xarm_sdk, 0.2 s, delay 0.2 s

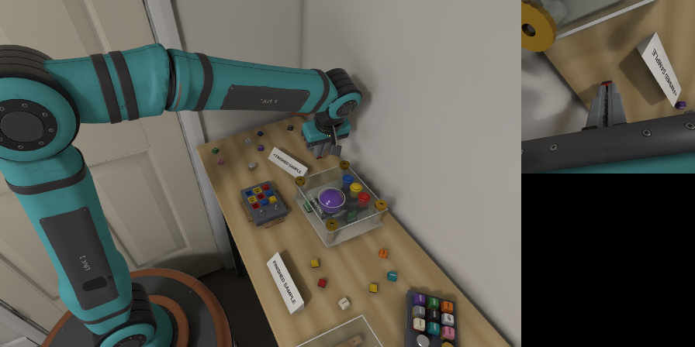R 692 -3 44, 9 27 -96, -95 31 0, 3. Camera 212 -483 632, 36 61 -70, 82 -57 -7
arm.set_servo_cartesian([691.7, -3.4, 43.5, -179.9, 16.3, -108.2])
arm.set_gripper_position(21)

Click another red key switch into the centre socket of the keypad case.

arm.set_servo_cartesian([582.1, -12.2, 76.3, -180.1, 15.9, -104.8])
arm.set_gripper_position(3)
